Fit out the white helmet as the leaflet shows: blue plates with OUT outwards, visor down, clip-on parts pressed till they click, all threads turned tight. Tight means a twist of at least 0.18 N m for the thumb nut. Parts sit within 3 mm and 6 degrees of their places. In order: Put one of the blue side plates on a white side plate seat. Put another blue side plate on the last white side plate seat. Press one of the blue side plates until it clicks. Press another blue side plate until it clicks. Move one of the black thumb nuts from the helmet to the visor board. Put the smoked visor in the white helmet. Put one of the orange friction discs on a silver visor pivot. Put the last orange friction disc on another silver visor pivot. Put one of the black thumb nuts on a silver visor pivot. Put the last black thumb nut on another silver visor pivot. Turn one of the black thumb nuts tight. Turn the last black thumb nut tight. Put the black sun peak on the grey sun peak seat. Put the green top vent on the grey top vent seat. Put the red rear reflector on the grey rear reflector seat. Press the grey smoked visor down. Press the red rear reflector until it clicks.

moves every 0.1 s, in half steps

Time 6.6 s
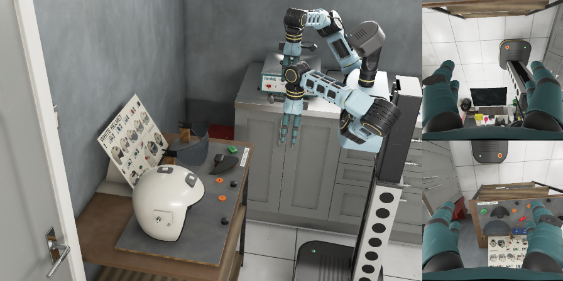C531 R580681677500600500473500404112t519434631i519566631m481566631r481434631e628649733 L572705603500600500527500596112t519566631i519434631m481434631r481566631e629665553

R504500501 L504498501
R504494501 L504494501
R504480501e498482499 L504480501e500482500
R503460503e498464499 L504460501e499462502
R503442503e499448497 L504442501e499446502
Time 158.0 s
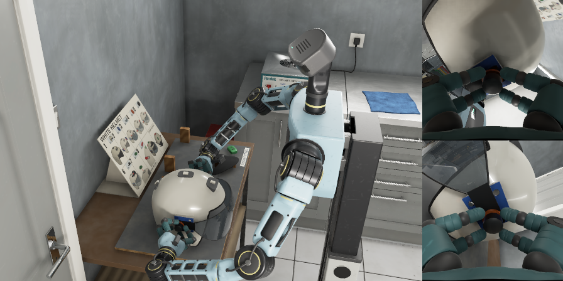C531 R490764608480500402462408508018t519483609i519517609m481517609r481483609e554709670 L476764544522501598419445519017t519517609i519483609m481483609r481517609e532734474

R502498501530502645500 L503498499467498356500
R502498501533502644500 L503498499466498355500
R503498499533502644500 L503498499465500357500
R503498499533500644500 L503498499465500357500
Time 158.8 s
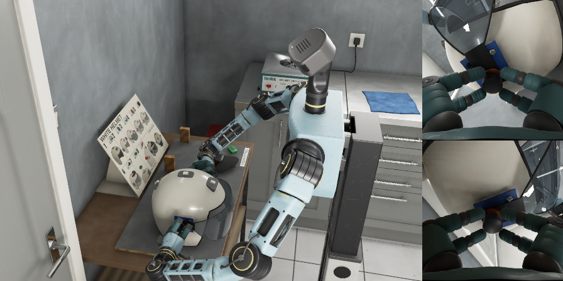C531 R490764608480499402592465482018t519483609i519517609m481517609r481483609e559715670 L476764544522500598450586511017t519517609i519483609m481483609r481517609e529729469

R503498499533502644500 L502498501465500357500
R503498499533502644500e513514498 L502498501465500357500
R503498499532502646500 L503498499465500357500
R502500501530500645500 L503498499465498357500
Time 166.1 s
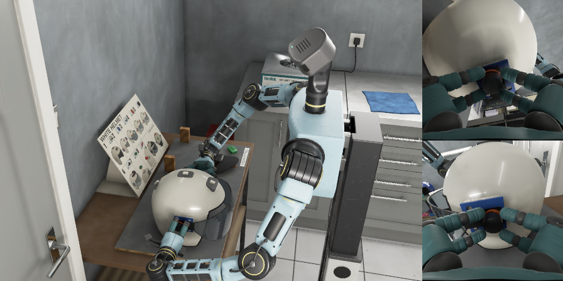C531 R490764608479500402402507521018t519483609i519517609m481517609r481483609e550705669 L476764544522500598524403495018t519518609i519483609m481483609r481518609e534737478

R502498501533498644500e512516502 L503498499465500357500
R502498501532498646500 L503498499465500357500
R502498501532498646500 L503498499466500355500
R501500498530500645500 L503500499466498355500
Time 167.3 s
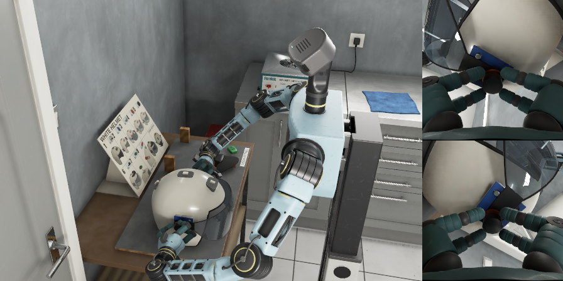C531 R490764608480500402562423487018t519483609i519517609m481517609r481483609e558713670 L476764544522501598415549519018t519518609i519483609m481483609r481518609e530730471

R502500501531500643500 L503498499467500358500
R502498501531500643500 L503498499465500357500
R502498501533500644500 L503500499466500355500
R503498499533500644500 L502498501466500355500
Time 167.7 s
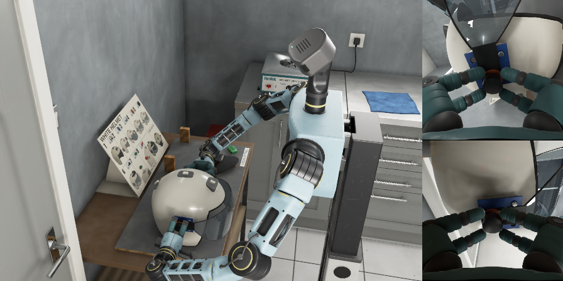C531 R490764608480500402598503480018t519483609i519517609m481517609r481483609e560716670 L476764544522501598484599503018t519518609i519483609m481483609r481518609e528728469

R503498499532500646500 L503500499466498355500
R503498499532500646500e508516495 L502498501467498358500
R502500501532500646500 L503500499467500358500
R502500501533500644500 L503498499467500358500
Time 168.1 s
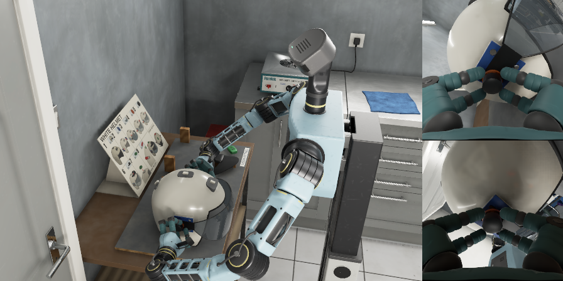C531 R490764608480500402565575487018t519483609i519517609m481517609r481483609e562718669 L476764544522501598559580486018t519518609i519483609m481483609r481518609e526725467

R502500501533500644500 L503500499467500356500
R503498499531500643500 L503498499465500357500
R503498499531498643500 L503498499468500367500
R503498499530498645500e509518488 L502498501477500404500
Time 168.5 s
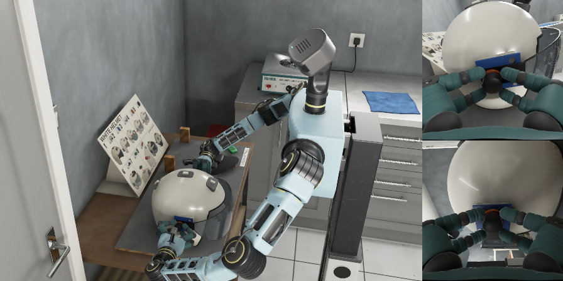C531 R490764608480500402493600502018t519483609i519517609m481517609r481483609e565721668 L476764544522501598597512478018t519518609i519483609m481483609r481518609e524723466

R503500499530500634500
R502500501522500597500
hold
hold
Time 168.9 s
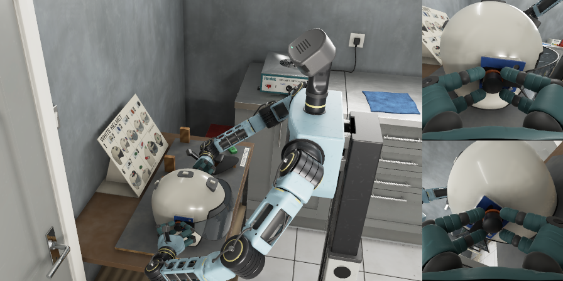C531 R490764608480501402438577513018t519483609i519517609m481517609r481483609e566723667 L476764544522500598597488478018t519518609i519483609m481483609r481518609e523722466

hold
L503498499500500500500
hold
Rt500501500i500499500m500499500r500501500 Lt500499500i500501500m500501500r500499500
Rt500505500i500495500m500495500r500505500 Lt500495500i500505500m500505500r500495500
L501498498
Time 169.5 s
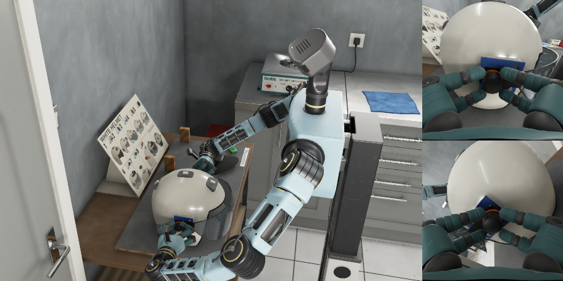C531 R490764608480501402436576514015t519484609i519516609m481516609r481484609e566723667 L476764544522500598597488478016t519516609i519484609m481484609r481516609e523722466

R503498499497500501500t500505500i500495500m500495500r500505500 Lt500495500i500505500m500505500r500495500
Rt500505500i500495500m500495500r500505500 Lt500495500i500505500m500505500r500495500
R503498499493500474500t500505500i500495500m500495500r500505500 L503500499505500527500t500495500i500505500m500505500r500495500
R503498499485500431500t500505500i500495500m500495500r500505500 L503500499515500569500t500495500i500505500m500505500r500495500
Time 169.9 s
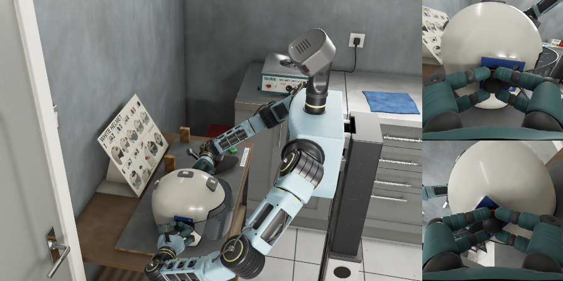C531 R490764608480499402437577513003t519491609i519510609m481510609r481490609e566724667 L475764544522501598597491478003t519510609i519490609m481490609r481511609e523722466

R503500499476500391500t500499500i500495500m500501500r500500499 L502498501524500609500t500495500i500505500m500499500r500501500
R503500499472500368500t500500499i500499499m500499499r500501499e486480508 L502498501530500632500t500500499i500501499m500501499r500499499
R503500499469500359500t500503498i500497497m500495497r500504497 L502498501534502640500t500499498i500504497m500504497r500495497
R504500499469500357500t500506496i500494495m500491494r500508495 L502500501535502643500t500497496i500507494m500508494r500491494
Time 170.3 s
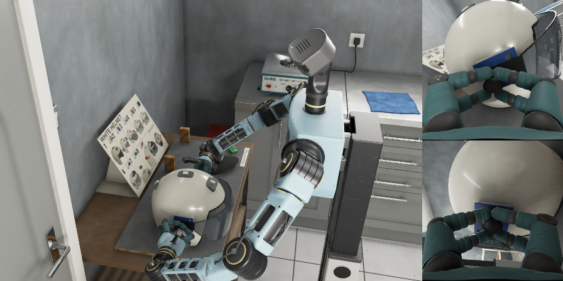C531 R490764608480499402496600500000t519492609i519507608m481509609r481492608e564721668 L475764544522501598583553481000t519507608i519493609m481491609r481510609e525724467

R504500501468500354500t500506496i500493494m500491493r500509494 L503500499534502645500t500495496i500508493m500509493r500490493
R504500501468500354500m500492494 L503500499534500645500
R504498501468500354500t500506496i500493494m500492494e483480506 L503498499533500644500t500495497i500508494m500507495r500492494
R504498501469500357500i500493495 L501498498533500644500
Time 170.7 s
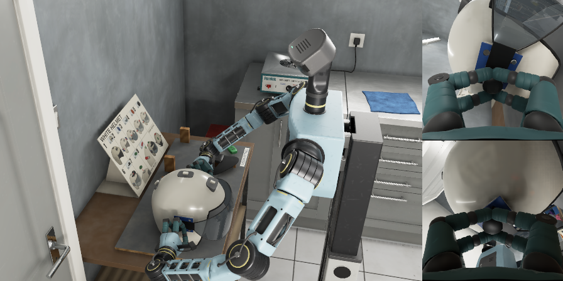C531 R490764608479499402568572485000t519494608i519506608m481507608r481494608e562719669 L476764544522501598520598495000t519506607i519494608m481494607r481507608e527727468

R504498501469500357500 L503498499533502644500m500507495
R504500501467500356500 L503498499534502645500
R504498501467500356500 L503498499534502645500
R504498501467500356500e480480503 L503498499534502645500
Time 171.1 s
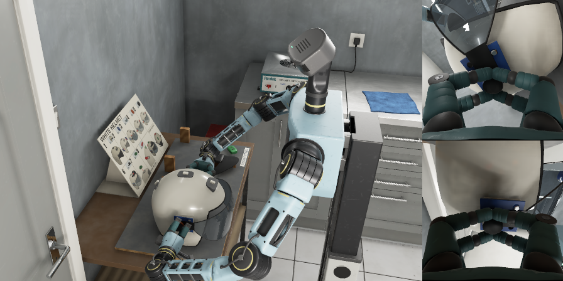C531 R490764608479499402598499479000t519494608i519506608m481507608r481494608e560716670 L476764544522501598445582512000t519506607i519494608m481494607r481507608e529729470

R504498501467498356500 L503498499534500645500
R501498503467498356500 L503498499533500644500
R502498501468498354500 L503498499533500644500
R502498501468500354500 L503498499533502644500
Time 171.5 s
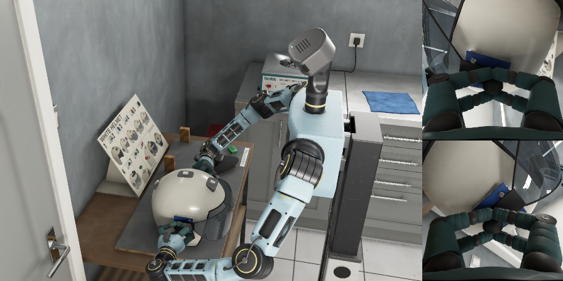C531 R490764608479499402567427486000t519494608i519506608m481507608r481494608e557713670 L476764544522501598404516521000t519506607i519494608m481495607r481507608e531732471

R502498501468500354500 L501498498534502645500
R502498501467500356500e479482499 L503498499535502643500
R502498501467498356500 L503498499535502643500
R502498501467498356500 L503498499533500644500
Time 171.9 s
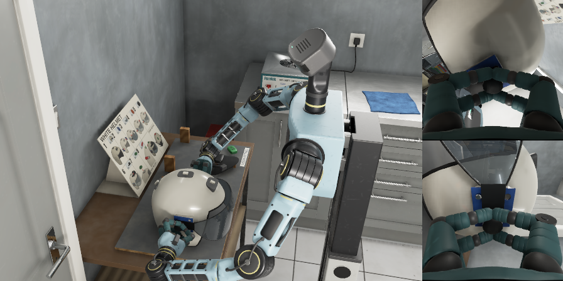C531 R490764608479499402494400502000t519494608i519506608m481507608r481494607e555710670 L476764545522501598422440518000t519505607i519494608m481495607r481507608e532734474

R502498501467498356500 L503498499533500644500
R504498501469498357500 L503498499534500645500
R504500501469500357500e478482496 L503498499534502645500
R502500501467500356500 L503498499534502645500
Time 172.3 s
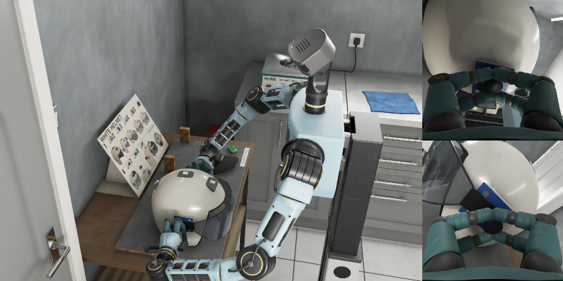C531 R490764608479500402425435516000t519494608i519506608m481507608r481494607e552708670 L476764545522501598489401503000t519505607i519494608m481495607r481507608e534736476

R502498501467500356500 L503498499533502644500
R502498501467500356500 L503498499533502642500
R502500501467500356500 L503498499528500617500
R502500501467500356500e476484489 L503498499517500575500
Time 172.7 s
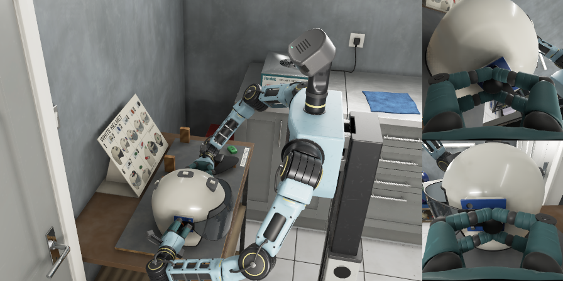C531 R490764608479500402403511521000t519494608i519506608m481507608r481494607e549705669 L476764545522501598560421487000t519505607i519494608m481495607r481507608e535738478

R502500501474500384500
R502500501483498425500
hold
hold
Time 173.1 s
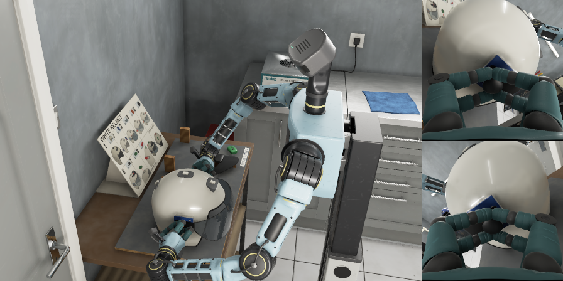C531 R490764608479500402421559516000t519494608i519505608m481506608r481494607e547703668 L476764545522501598572432485000t519505607i519494608m481495607r481507608e535738479

hold
R504500501500500500500
hold
hold
R502498501500500500500
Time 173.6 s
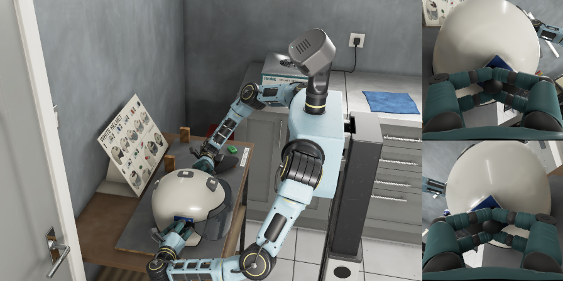C531 R490764608479500402422561516000t519494608i519506608m481506608r481494607e547703668 L476764545522501598572432485000t519505607i519494608m481495607r481507608e535738479

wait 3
Rr500507495 Lm500507495
Rt500502498i500496497m500496497r500504497 Lt500499498i500505496m500503497r500495496
Rt500495500i500504500m500503500r500496500 Lt500506500i500497499m500496500r500503499
Rt500490501i500511501m500510501r500490501 Lt500511502i500490501m500489502r500510501
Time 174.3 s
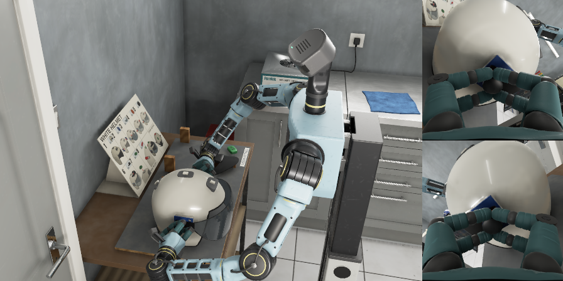C531 R489764608479500402422561516000t519491608i519507608m481508608r481492608e547703668 L476764545522501598572432485000t519509607i519492608m481492607r481508608e535738479

R503498499t500490501i500512501m500510501r500489501 Lt500511502i500489501m500489502r500510501
Ri500510501m500510501r500490501 Li500490501m500490501r500509501
Ri500504500m500504500r500495500 Lt500503500i500496500m500496500r500504500
Ri500501500m500501500r500499500 Li500499500m500499500r500501500
R503500499502500507500t500501500 L503498499499500496500t500499500
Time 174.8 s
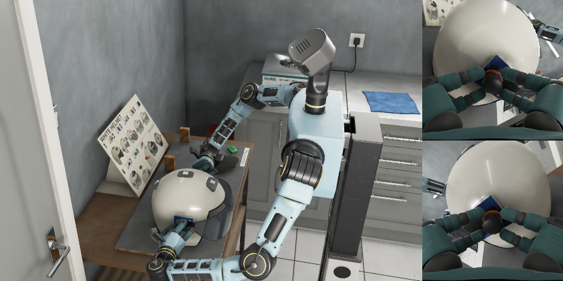C531 R490764608479500402422561516019t519482609i519518609m481518609r481482609e547703668 L476764544522501598572432485019t519518609i519482609m481482609r481518609e535738479

R502500501510500542500t500501500 L503498499491500461500
R504500501518500583500 L503498499481500418500
R504498501527500618500 L503500499472500383500
R504498501531500637500 L501500498468498365500
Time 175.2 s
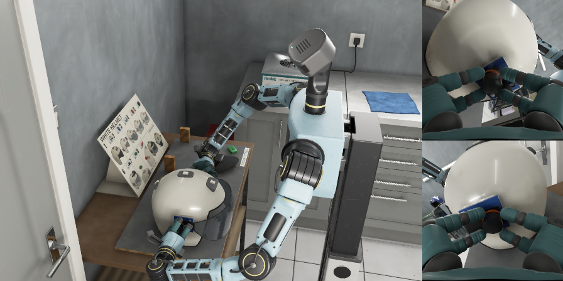C531 R490764608479500402406530519018t519483609i519518609m481517609r481482609e548704669 L476764544522501598545411491018t519517609i519483609m481483609r481517609e535737478

R502498501531500641500e514514503 L502500501466498360500
R502498501533500644500 L502498501467498358500
R502500501533500644500 L503498499467498358500
R503500499532500646500 L503498499467498356500
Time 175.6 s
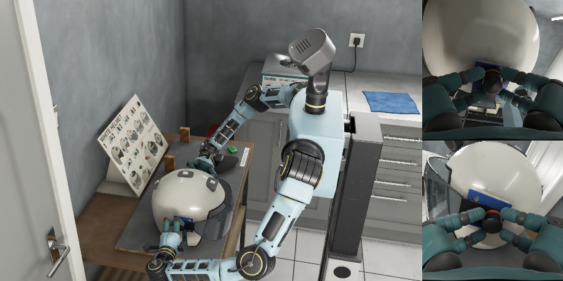C531 R490764608479500402414452518018t519483609i519518609m481517609r481483609e551707670 L476764545522501598470405508018t519517609i519483609m481483609r481517609e533735475

R503500499532500646500 L503498499466498355500
R503498499532500646500e513516500 L502498501466500355500
R502498501533500644500 L503498499465500357500
R502498501533500644500 L503500499467500358500
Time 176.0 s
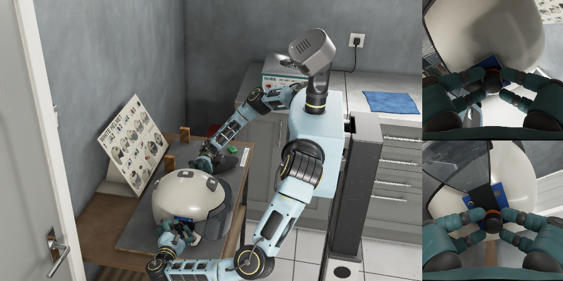C531 R490764608480500402475403505018t519483609i519518609m481517609r481483609e554709670 L476764545522501598412457520018t519517609i519483609m481483609r481517609e532733473

R503498499533500644500 L503500499465498357500
R503498499532500646500 L502500501466498355500
R503498499530500645500 L503498499466498355500
R502500501530500645500e512518496 L503498499467498356500
